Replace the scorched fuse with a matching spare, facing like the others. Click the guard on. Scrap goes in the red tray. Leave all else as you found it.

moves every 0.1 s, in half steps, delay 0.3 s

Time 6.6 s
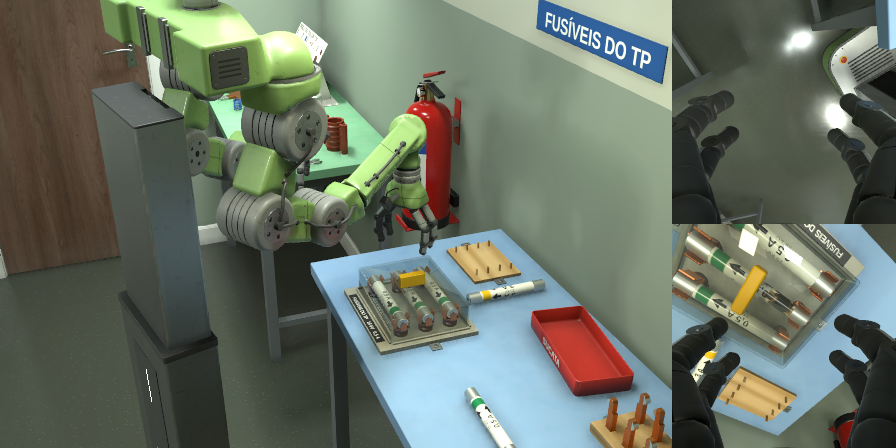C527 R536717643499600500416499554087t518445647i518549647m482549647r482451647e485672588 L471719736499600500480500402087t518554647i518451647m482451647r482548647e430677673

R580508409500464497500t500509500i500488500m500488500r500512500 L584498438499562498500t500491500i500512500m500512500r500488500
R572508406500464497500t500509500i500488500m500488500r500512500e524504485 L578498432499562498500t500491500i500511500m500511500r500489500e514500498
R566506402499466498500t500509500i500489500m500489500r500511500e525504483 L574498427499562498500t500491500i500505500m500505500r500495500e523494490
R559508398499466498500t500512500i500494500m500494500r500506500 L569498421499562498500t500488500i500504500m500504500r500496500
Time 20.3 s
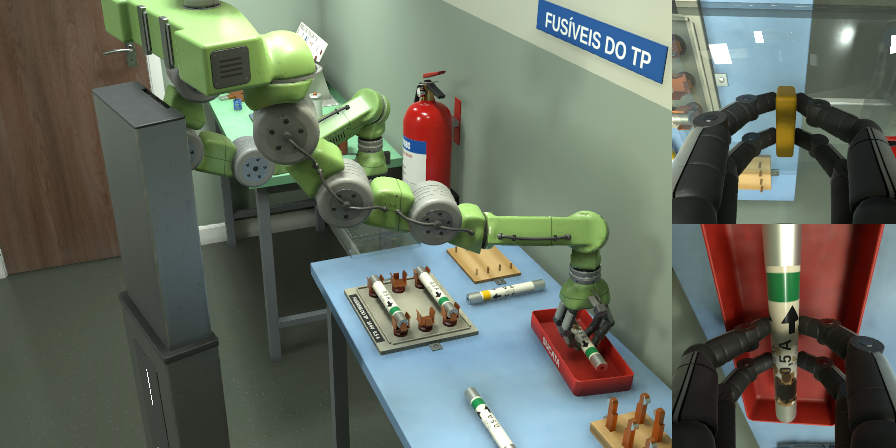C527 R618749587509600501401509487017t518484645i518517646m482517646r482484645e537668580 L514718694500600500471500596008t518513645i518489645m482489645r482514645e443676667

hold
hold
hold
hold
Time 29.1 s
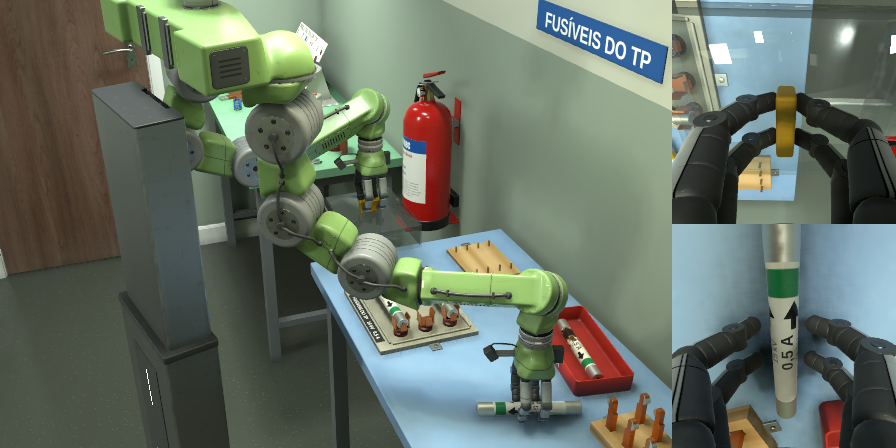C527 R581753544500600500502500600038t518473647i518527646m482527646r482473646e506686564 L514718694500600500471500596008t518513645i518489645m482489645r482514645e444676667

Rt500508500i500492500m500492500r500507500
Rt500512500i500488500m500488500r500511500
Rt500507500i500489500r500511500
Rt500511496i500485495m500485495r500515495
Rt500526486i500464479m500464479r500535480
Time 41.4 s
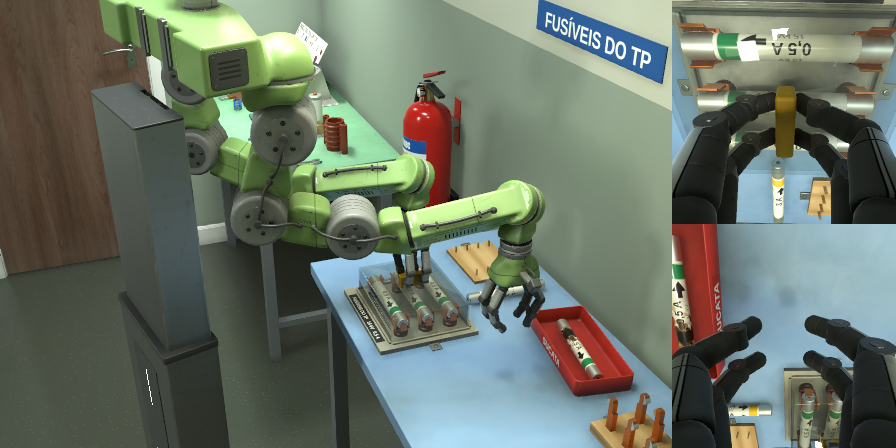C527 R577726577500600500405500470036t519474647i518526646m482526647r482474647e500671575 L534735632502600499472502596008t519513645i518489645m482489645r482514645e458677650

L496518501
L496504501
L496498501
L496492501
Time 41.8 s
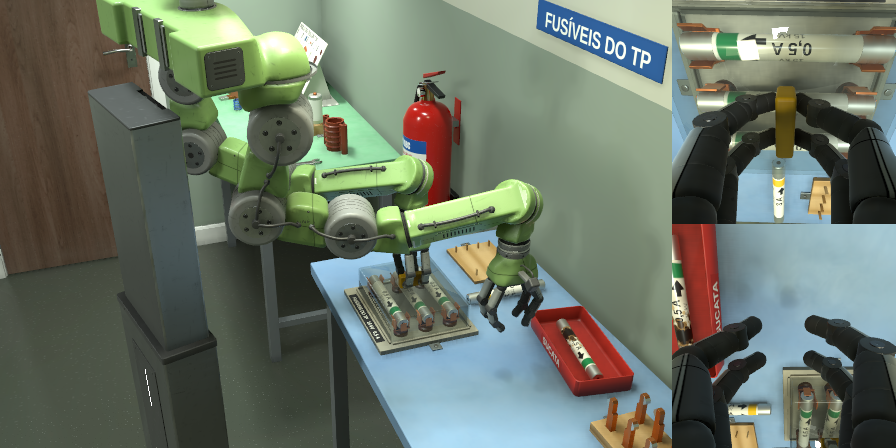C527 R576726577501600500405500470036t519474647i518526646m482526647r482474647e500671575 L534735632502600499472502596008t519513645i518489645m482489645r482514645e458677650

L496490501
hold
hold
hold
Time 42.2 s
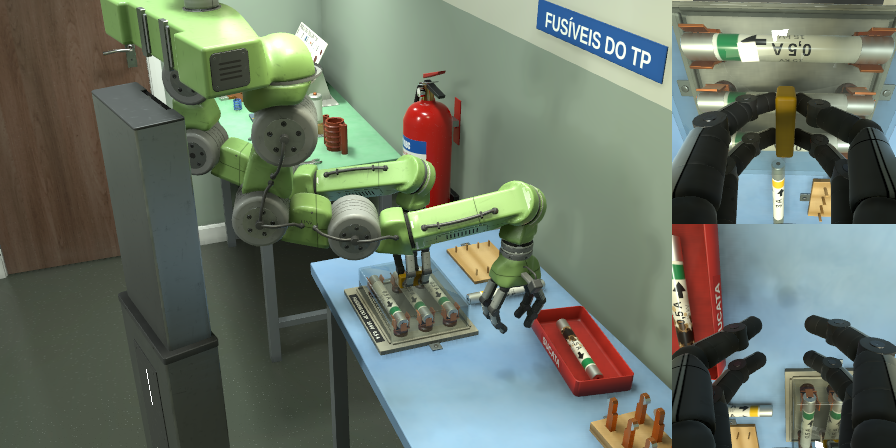C527 R578726577500600500405500470036t519474647i518526646m482526647r482474647e500671575 L534735632500600499472501596008t519513645i518489645m482489645r482514645e458677650

L497496500t500468480i500543467m500543467r500457469
Lt500488495i500518492m500517492r500483493
Lt500501500i500500501m500500501r500500501
L497498500t500501500i500499500m500499500r500501500
Lt500501499i500499499m500499499r500501499
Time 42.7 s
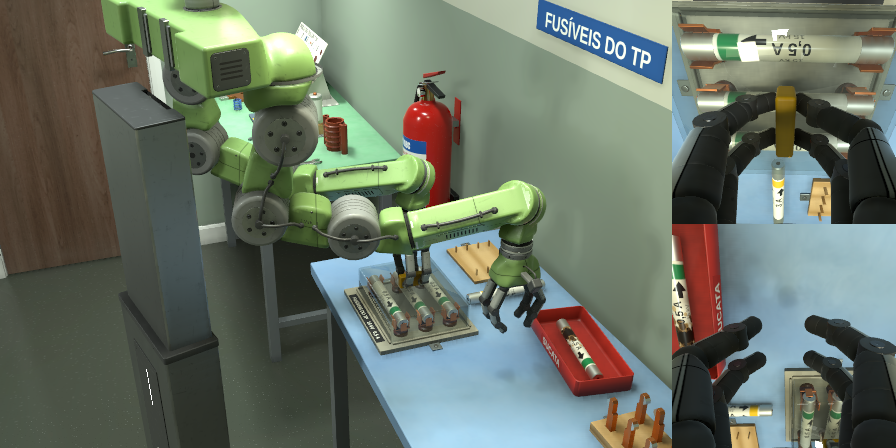C527 R577726577500600500405500470036t519474647i518526646m482526647r482474647e500671575 L534735632501600499472502596009t519513645i518489645m482489645r482514645e458677650

Lt500501499i500499499m500499499r500501499
L497500503t500505500i500494500m500494500r500504500
L497494503t500514501i500485500m500484500r500512500
L496470501t500519502i500481501m500481501r500517501
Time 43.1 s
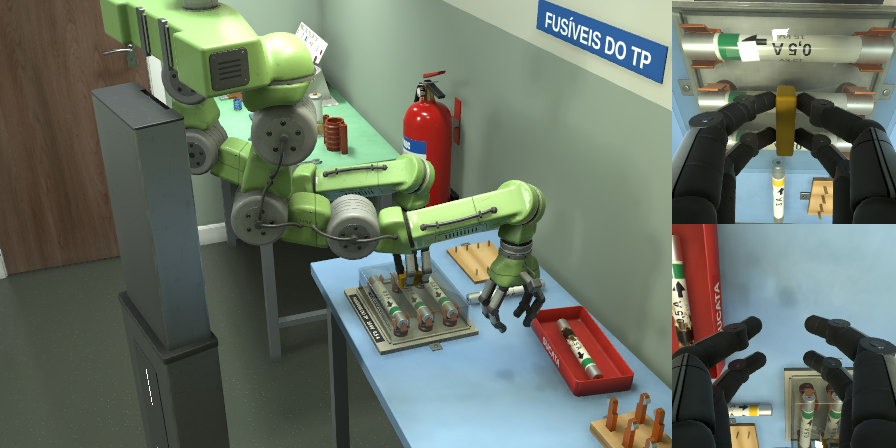C527 R577726577500600500405500470036t519474647i518526646m482526647r482474647e500671575 L534735632501600499472502596014t519517645i518486646m482486646r482517646e458677650

L495444504t500520501i500479501m500479501r500519501
L493424522t500515500i500483500m500483500r500516500
L488424547t500507500m500489500r500511500
L482448580
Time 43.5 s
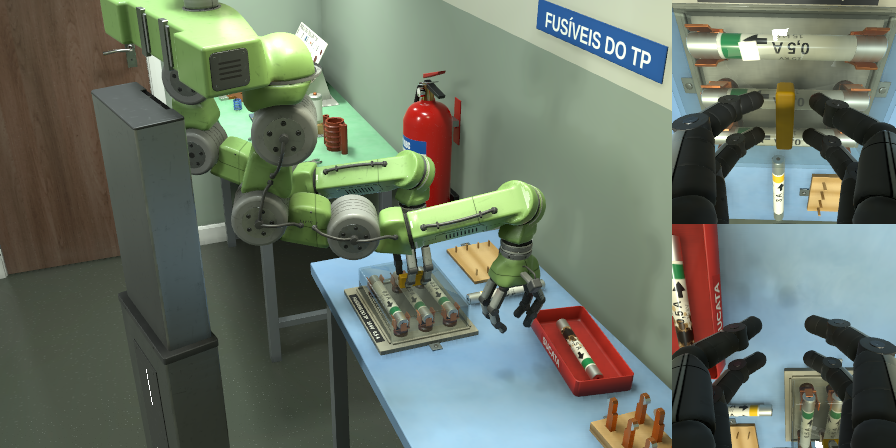C527 R577726577500600500405500470036t519474647i518526646m482526647r482474647e500671575 L534731632501600498472502596045t519532647i518471647m482471646r482529646e458676650

L477478602
L475496615i500499500
L476500616
L475502615e488512535
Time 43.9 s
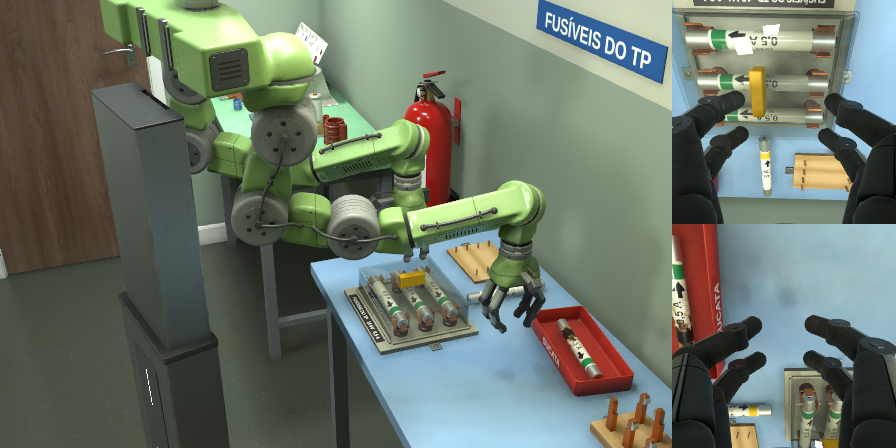C527 R577726577500600500405500470036t519474647i518526646m482526647r482474647e500671575 L531719646501600498472502596069t519542647i518458646m482458647r482543647e455672655

Re503502500 L477500608e492512531
Re503498500 L481498588e495508525
L484498564
L489500533
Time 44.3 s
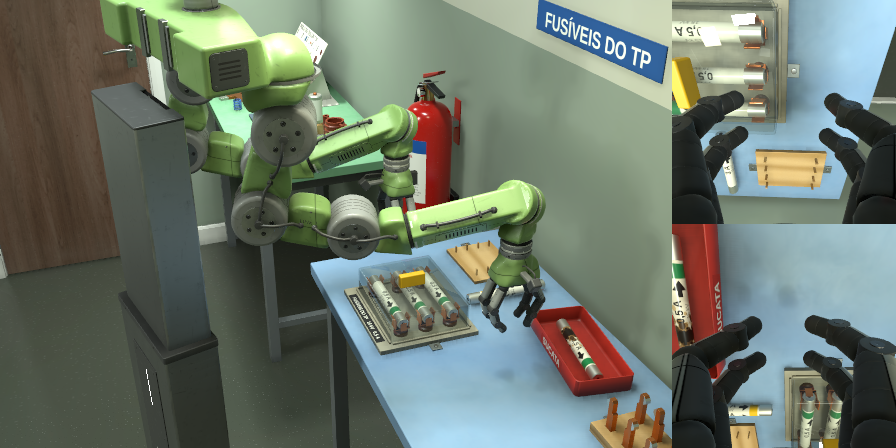C527 R577726577500600500405500470036t519474647i518526646m482526647r482474647e500671575 L527719667501600498472502596069t519543647i518457646m482457647r482543647e452673660

L495500512
L497498503
hold
hold
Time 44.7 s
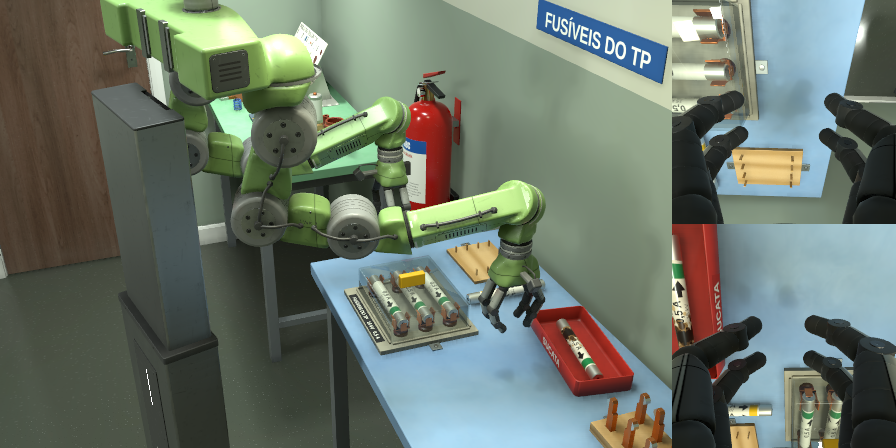C527 R577726577500600500405500470036t519474647i518526646m482526647r482474647e500671575 L525719678501600498472502596069t519543647i518457646m482457647r482543647e450674664

hold
hold
hold
hold
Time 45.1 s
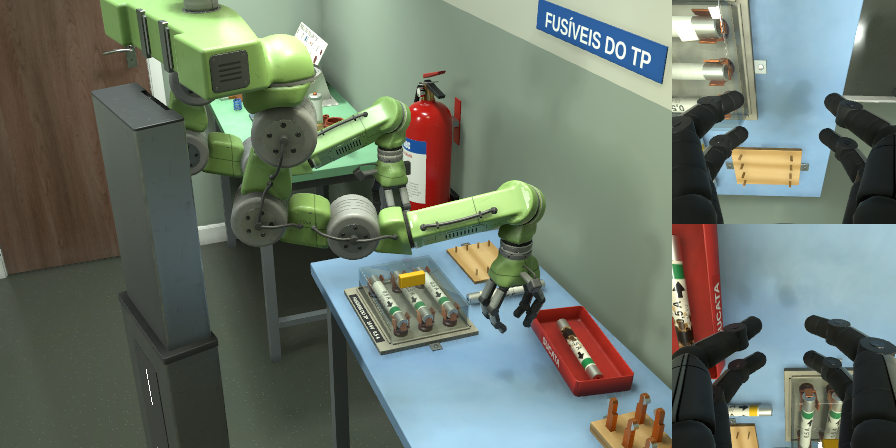C527 R577726577500600500405500470036t519474647i518526646m482526647r482474647e500671575 L525719678501600499472502596069t519543647i518457646m482457647r482543647e451674664

hold
hold
hold
hold
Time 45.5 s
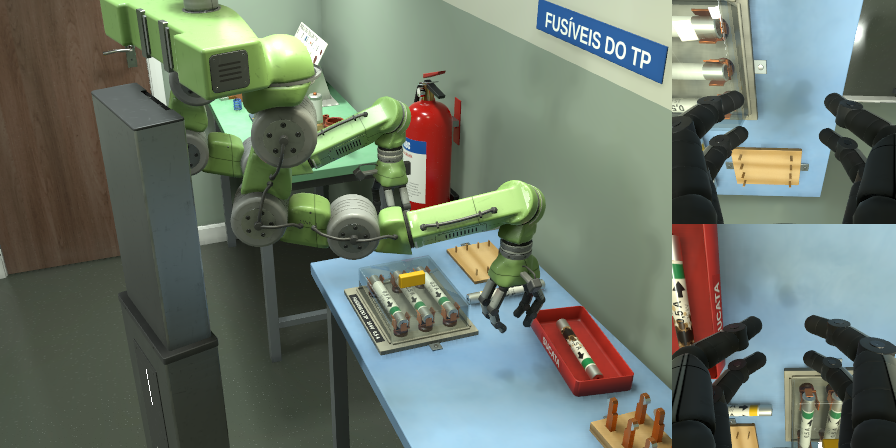C527 R577726577500600500405500470036t519474647i518526646m482526647r482474647e500671575 L525719678501600499472502596069t519543647i518457646m482457647r482543647e451674664

done
